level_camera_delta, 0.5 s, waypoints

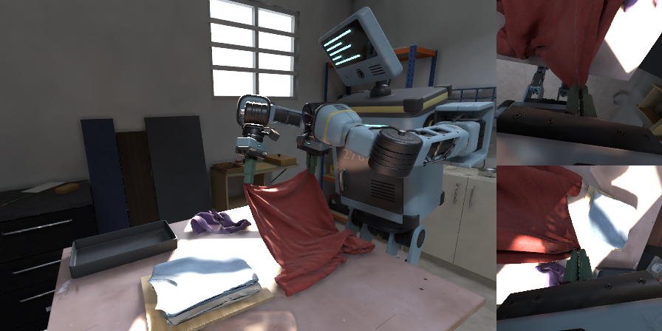R -2 215 752, -12 94 -31, -51 -33 -79, 3. L 225 225 907, 0 98 17, -55 -15 82, 4. Base. Camera 1330, 0 22 98, 100 2 0

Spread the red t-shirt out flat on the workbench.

R510419490505469521502 L510419489500500500497 B500500500
